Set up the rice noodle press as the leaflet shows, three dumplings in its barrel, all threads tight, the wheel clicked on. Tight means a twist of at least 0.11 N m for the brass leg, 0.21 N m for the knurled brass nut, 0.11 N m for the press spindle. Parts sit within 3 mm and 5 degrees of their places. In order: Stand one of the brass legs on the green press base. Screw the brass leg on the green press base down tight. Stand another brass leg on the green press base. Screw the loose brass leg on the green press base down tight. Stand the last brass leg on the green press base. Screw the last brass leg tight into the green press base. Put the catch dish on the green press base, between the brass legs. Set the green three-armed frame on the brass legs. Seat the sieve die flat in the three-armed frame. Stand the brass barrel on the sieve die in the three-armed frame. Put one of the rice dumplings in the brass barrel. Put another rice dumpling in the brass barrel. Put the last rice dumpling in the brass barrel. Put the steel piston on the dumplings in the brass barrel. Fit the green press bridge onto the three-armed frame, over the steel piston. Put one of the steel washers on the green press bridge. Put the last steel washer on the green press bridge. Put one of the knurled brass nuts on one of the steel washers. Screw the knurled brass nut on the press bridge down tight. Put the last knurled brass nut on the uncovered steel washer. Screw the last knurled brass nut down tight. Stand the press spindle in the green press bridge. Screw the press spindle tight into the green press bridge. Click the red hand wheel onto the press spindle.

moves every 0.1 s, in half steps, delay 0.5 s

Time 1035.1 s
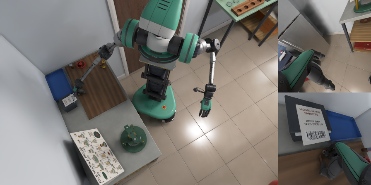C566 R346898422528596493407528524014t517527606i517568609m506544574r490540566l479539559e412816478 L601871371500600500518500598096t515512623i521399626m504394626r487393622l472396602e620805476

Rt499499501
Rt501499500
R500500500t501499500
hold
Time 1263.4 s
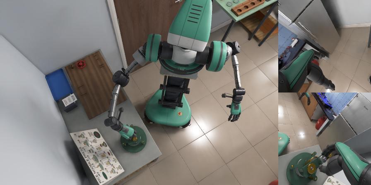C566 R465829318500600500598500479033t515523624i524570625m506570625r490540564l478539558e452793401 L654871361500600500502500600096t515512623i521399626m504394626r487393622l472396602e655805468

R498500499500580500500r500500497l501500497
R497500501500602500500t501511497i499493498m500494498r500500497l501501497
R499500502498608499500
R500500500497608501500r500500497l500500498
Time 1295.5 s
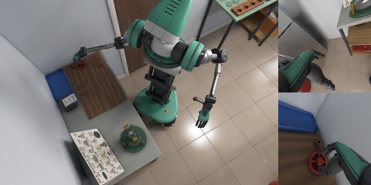C566 R334886501500600500404500527044t515518624i524576625m506577625r490540566l479539560e440823504 L594871350500600500534500594096t515512623i521399626m504394626r487393622l472396602e629805451

hold
hold
hold
R497500501
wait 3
R500506500
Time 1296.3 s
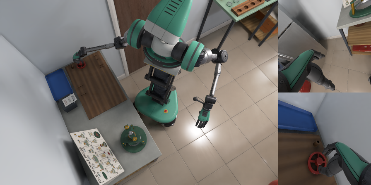C566 R334886501500600500404500528044t515518624i524576625m506577625r490540566l479539560e440823504 L594871350500600500534500594096t515512623i521399626m504394626r487393622l472396602e629805451

R500516500
R500524500
R500528500t500503500i500497500m500497500
R501524498t500505500i500498500m500499500
R501516498t501512498i499495499m500495499r500500498l500501498
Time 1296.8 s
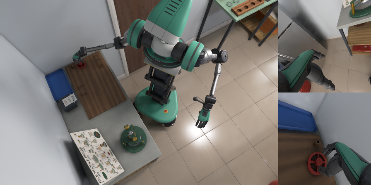C566 R333886501500600500404500528044t515518624i524576625m506577625r490540566l479539560e440823504 L594871350500600500534500594096t515512623i521399626m504394626r487393622l472396602e629805451

R500508500t500501500i500499500m500499500r499500500l501500500
Rt501507499i499495499m500495499r500500499l500500499
R500500500t500495501i500501501m500500501r500500501l500500501
Rt500500501i500499500m500498500
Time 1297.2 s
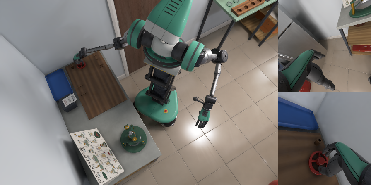C566 R333891501500600500404500528041t515519624i524575625m506575625r490540566l479539560e439823502 L594871350500600500534500594096t515512623i521399626m504394626r487393622l472396602e629805451

Rt500502501i500497501m500496501
Ri500495500
Rt500506500i500495500m500495500
Rt500503500i500494500m500494500
Rt500501500i500499500m500497500
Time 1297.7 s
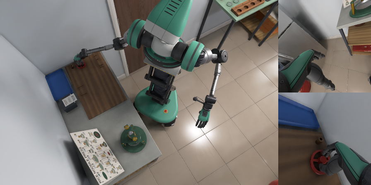C566 R333893500500600500404500528033t515523624i523572625m506572625r490540566l478539559e438823502 L594871350500600500534500594096t515512623i521399626m504394626r487393622l472396602e629805451

Rt500509497i500495498m500496498r500500499l501500499
Rt501519494i499492497m500494496r500500497l501500497
Rt502526491i499489496m500490495
Rt502523492i498489497r500500497
Rr500500497l501500498
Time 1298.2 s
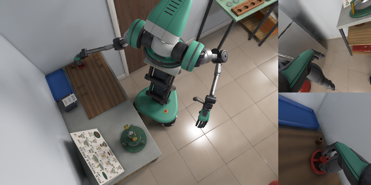C566 R333893500500600500404500528025t515526625i524567626m506566626r490540566l478539559e438823502 L594871350500600500534500594096t515512623i521399626m504394626r487393622l472396602e629805451

Rt503522493l501500498
Rr500500497l500500498
Ri498488497r500500497l500500498
R500494500
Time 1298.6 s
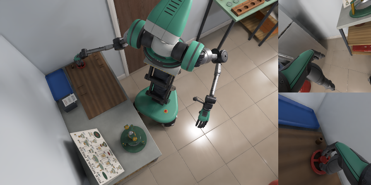C566 R333893500500600500404500528022t515529624i524566625m506566625r490540563l479539557e438823502 L594871350500600500534500594096t515512623i521399626m504394626r487393622l472396602e629805451

R501484498500498500500r500501497l500501498
R506472492500496500500
R510460480500492500500
R518450466500484500500r499501499l500501499
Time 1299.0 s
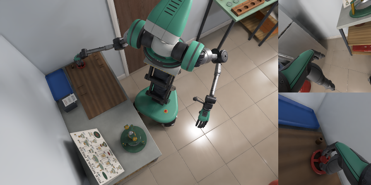C566 R333893500500600500404500528022t515529624i524566625m506566625r490540560l479539555e439823502 L594871350500600500534500594096t515512623i521399626m504394626r487393622l472396602e629805451

R530446449500476500500
R538444435501470498500e531502530
R544444425501466498500r500501499l500501499
R546446420499462497500
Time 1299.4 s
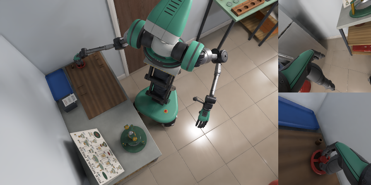C566 R334889499500600500403500526022t515529624i524566626m506566625r490541557l479540552e441824504 L594871350500600500534500594096t515512623i521399626m504394626r487393622l472396602e629805451

R547448418498462499500
R547448418498462499500
R549448419499462497500
R547446418499462497500
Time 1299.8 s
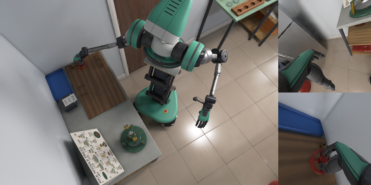C566 R341877488499600501400499507022t515529624i524566626m506566625r490542557l478541552e448825510 L594871350500600500534500594096t515512623i521399626m504394626r487393622l472396602e629805451

R547446418499462497500
R546444420500462500500
R546444420500462500500
R547446418499462497500
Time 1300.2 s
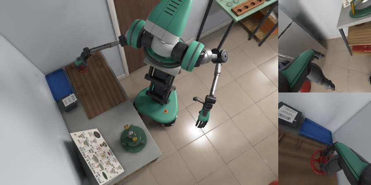C566 R351865470499600500402499479022t515529624i524566626m506566625r490542556l478542551e451825513 L594871350500600500534500594096t515512623i521399626m504394626r487393622l472396602e629805451

R545446417499462497500
R545444417498462499500
R547444418498462499500
R546444420499462497500e451476482
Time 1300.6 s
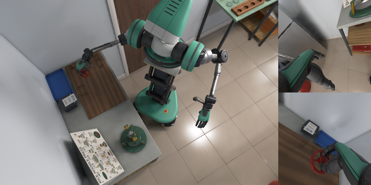C566 R362853453499600501412499453022t515529624i524566626m506566625r490542556l478542551e448823515 L594871350500600500534500594096t515512623i521399626m504394626r487393622l472396602e629805451

R546444420501462498500
R546444420500462500500
R546444420498462499500
R545444419498462499500
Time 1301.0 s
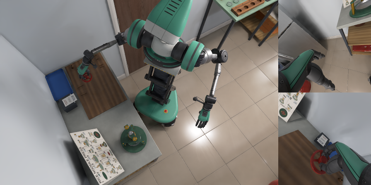C566 R372841435499600500429500430022t515529624i524566626m506566625r490542556l478542551e440820512 L594871350500600500534500594096t515512623i521399626m504394626r487393622l472396602e629805451

R545444419498464499500
R543448423498466499500
R539454432499468497500
R532460444499474497500
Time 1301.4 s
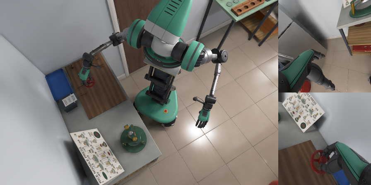C566 R383830418499600501452500412022t515529624i524566626m506566625r490542556l478542551e429814506 L594871350500600500534500594096t515512623i521399626m504394626r487393622l472396602e629805451

R522470457498482499500
R513480473498488499500
R506490490498494499500
hold
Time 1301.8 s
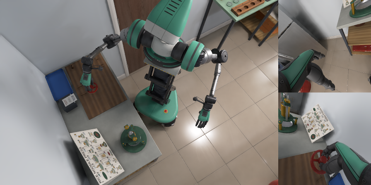C566 R393819401499600501477501403022t515529624i524566626m506566625r490542556l478542551e419808494 L594871350500600500534500594096t515512623i521399626m504394626r487393622l472396602e629805451

Rt504522493i498487496r500501500
hold
B500501501
B503507506
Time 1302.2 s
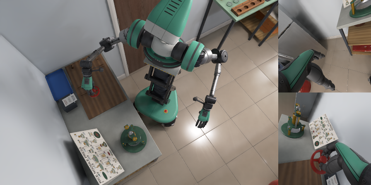C566 R397813393500600501490501401022t515529624i524566626m506566625r490542556l478542551e417806488 L594871350500600500534500594096t515512623i521399626m504394626r487393622l472396602e629805451

B508519516
B512531527
R511498485 B516542536
B519550542
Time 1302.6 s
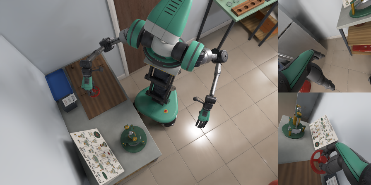C566 R397813393500600500490500401022t516529624i524566626m506566625r490543556l478542551e417806487 L594871350500600500534500594096t515512623i521399626m504394626r487393622l472396602e629805451

B521555547
B521557549
Rt501515496i499491497m500494498 B520556548
B519552544
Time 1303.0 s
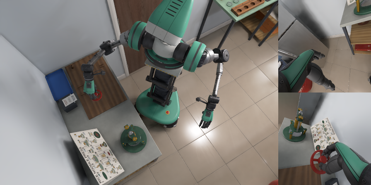C566 R407813379501600499496499400022t517529624i524566626m506566625r490543556l478542551e423806469 L606870347501600500528500596096t515512623i521399626m504394626r487393622l472396602e638805448

B517544538
B513535530
B509523520
B504510509
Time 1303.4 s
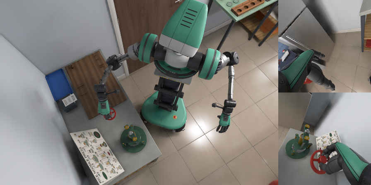C566 R437813341500600500510500401022t517529624i524566625m506566625r490543556l478542551e440806434 L639871339500600500514500599096t515512623i521399626m504394626r487393622l472396602e655805445

hold
hold
hold
hold
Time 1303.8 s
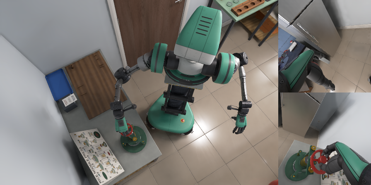C566 R463813318500600500521501402023t516528624i524566625m506566625r490543556l478542551e453806414 L663871337499600500504500600096t515512623i521399626m504394626r487393622l472396602e666805444

hold
hold
hold
hold
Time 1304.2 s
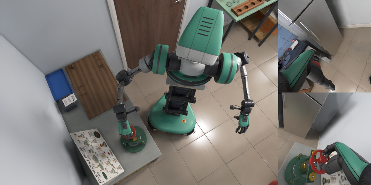C566 R463813318500600500521500402023t516528624i524566625m506566625r490543556l478542551e453806413 L664870338500600500503500600096t515512623i521399626m504394626r487393622l472396602e666805445

hold
hold
hold
hold
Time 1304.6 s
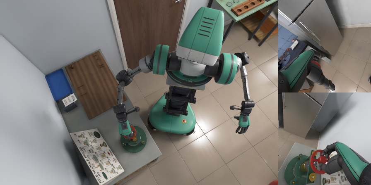C566 R464813317500600500521500402023t516528624i524566625m506566625r490543556l478542551e453806413 L665871337500600500503500600096t515512623i521399626m504394626r487393622l472396602e666805444

hold
hold
hold
hold
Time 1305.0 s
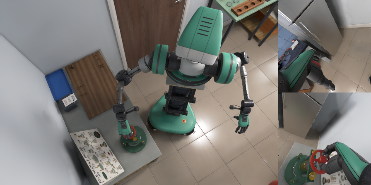C566 R463813318500600500521500402023t516528624i524566625m506566625r490543556l478542551e453806413 L664871337500600500503500600096t515512623i521399626m504394626r487393622l472396602e666805444

hold
R502506501
R503512503500498500500
R504516506
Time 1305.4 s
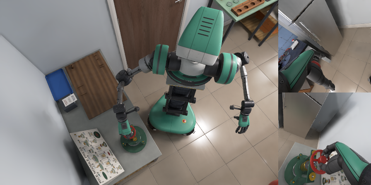C566 R464813317500600500521500402023t516528624i524566625m506566625r490543556l478542551e453806413 L664871337500600500503500600096t515512623i521399626m504394626r487393622l472396602e666805444

R504514506500498500500t500516496m500494499
R505514504500498500500
R505514504500498500500
R502508501500498500500
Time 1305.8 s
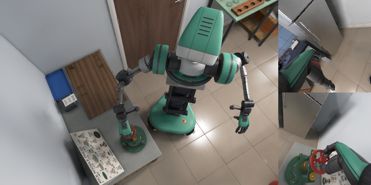C566 R464814318500600500522500402023t516528624i524566625m506566625r490543556l478542551e453806414 L664871337500600500503500600096t515512623i521399626m504394626r487393622l472396602e666805444

R500502500
hold
hold
Rt503516495m500493497
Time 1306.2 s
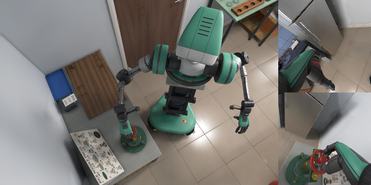C566 R465818319500600500523500403023t515528625i524566625m506566626r490543556l478542551e454808416 L664871337500600500503500600096t515512623i521399626m504394626r487393622l472396602e666805444

hold
hold
hold
hold
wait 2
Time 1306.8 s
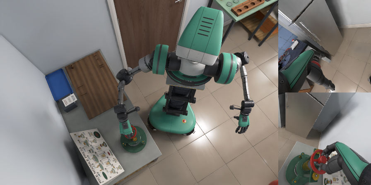C566 R465818319500600500524500403023t515528624i524566625m506566626r490543556l478542551e454808416 L664871337500600500503500600096t515512623i521399626m504394626r487393622l472396602e666805444

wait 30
R502504501499504502500
R502508501499510502500
R502510501499510502500
R502510501499508502500
R502512501
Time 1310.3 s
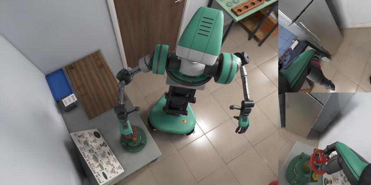C566 R465818319500600500524500403023t516528624i524566625m506566625r490543556l478542551e454808416 L664871337500600500503500600096t515512623i521399626m504394626r487393622l472396602e666805444

R500510500
R500508500
R500506500
hold
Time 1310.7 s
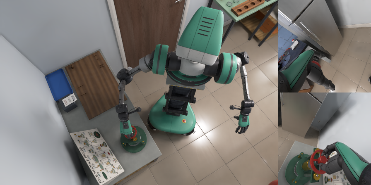C566 R465820319499600499517500401023t516528624i524566625m506566625r490543556l478542551e454809418 L664871337500600500503500600096t515512623i521399626m504394626r487393622l472396602e666805444

hold
hold
R500502500
R500506500
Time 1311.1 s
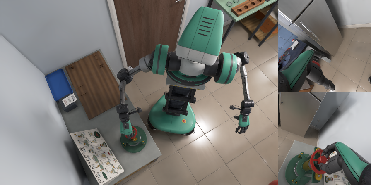C566 R465822319499600500517500401023t516528624i524566625m506566625r490543556l478542551e455809418 L664871337500600500503500600096t515512623i521399626m504394626r487393622l472396602e666805444

R500510500
R500510500
R500510500
R500510500
R500514500t503518494i498490497m500493497
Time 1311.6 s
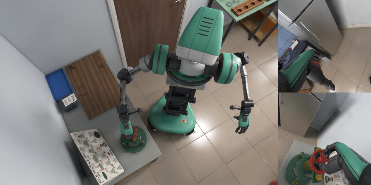C566 R465823319499600499517500401023t516528624i524566625m506566625r490543556l478542551e455810419 L664871337500600500503500600096t515512623i521399626m504394626r487393622l472396602e666805444

R500518500t503521494i498489497m499491497
R500522500t503523493i498488497
R499524502
R499526502t502523493i498490498m500491497
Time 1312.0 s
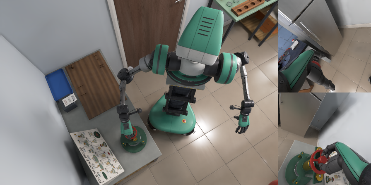C566 R465824319499600499517499401023t516528624i524566625m506566625r490543556l478542551e455810419 L664871338500600500503500600096t515512623i521399626m504394626r487393622l472396602e666805444

R500528500
R498528499
hold
hold
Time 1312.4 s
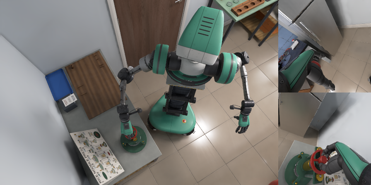C566 R465825319498600498517498401022t516529624i524565625m506565625r490543556l478542551e456810420 L664871338500600500503500600096t515512623i521399626m504394626r487393622l472396602e666805444

R498522499
R500516500
R500510500
R500502500
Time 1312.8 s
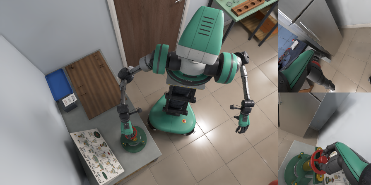C566 R465825319499600497517498401022t515529624i524565625m506565625r490543556l478542551e456811420 L665871338500600500503500600096t515512623i521399626m504394626r487393622l472396602e666805444

R500496500
R500494500
R500494500
R500494500
hold
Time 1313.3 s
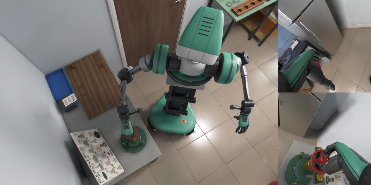C566 R465825319499600499517499401022t515529624i524566625m506566625r490543556l478542551e455810419 L664871338500600500503500600096t515512623i521399626m504394626r487393622l472396602e666805444

Rt502522492i499488496
hold
R500496500t501514496i499493498m500494498
R500498500t500502500i499499500m500499500
R500500500t500499500i499501500m500501500
Rt500499500i499502500m500502500
Rt500499500i500502500m500502500
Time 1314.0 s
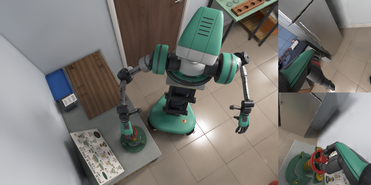C566 R465824319499600499517500401023t516529624i524566625m506566625r490543556l478542551e455810419 L664871337500600500503500600096t515512623i521399626m504394626r487393622l472396602e666805444

Rt500498500i500503500m500503500
Rt500492500i500507500m500507500r500498502l500499502
Rt500492500r500497504l500499503
Rr500498506l501498506
Rl500499504
Rr500500503
Rr500500502l500500502
